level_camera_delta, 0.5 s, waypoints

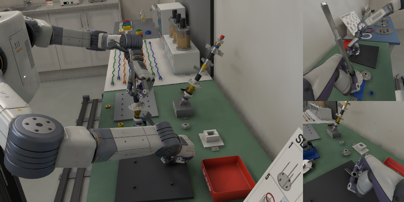R 17 590 796, -26 89 37, 80 -1 60, 8, tips 18 30 107, 18 62 108, 6 44 63, -10 43 56, -22 41 51. L -98 458 985, -30 90 -32, -70 2 72, 12, tips 17 -27 107, 18 -66 108, 6 -43 73, -10 -39 64, -22 -40 57. Camera 612, -4 43 90, 100 9 0

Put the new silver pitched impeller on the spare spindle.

R500483500500498500492t501507497i502493496m500501500r500500500l501499501 L514485515500500500501t500500500i500500500m500500500r500499502l501501502
